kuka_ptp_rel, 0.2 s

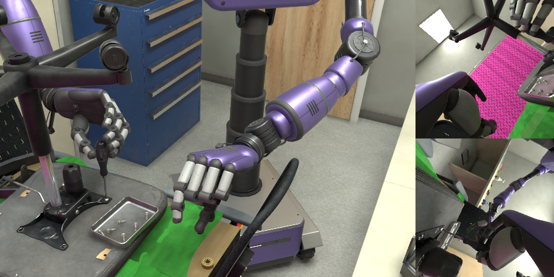R joints -8 102 -58 110 -120 -61 105, 532 -658 906, 98 0 -21, 2 100 6, 26, tips 25 56 218, 37 107 219, 7 109 219, -21 102 213, -48 106 191. L joints 59 -15 -93 49 119 19 -68, 811 -474 846, 55 -51 -66, -27 64 -72, 45, tips 27 -33 218, 27 -132 220, 11 -76 130, -17 -71 116, -37 -68 104. Torso joints 507. Camera 1647 -705 1605, -81 26 -52, 29 96 2

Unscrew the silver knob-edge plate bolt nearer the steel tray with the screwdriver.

R: PTP_REL {A1 -1.22, A2 -1.16, A3 3.44, A4 -6.12, A5 -11.32, A6 -3.01, A7 9.32}
R: GRIP(11.5)
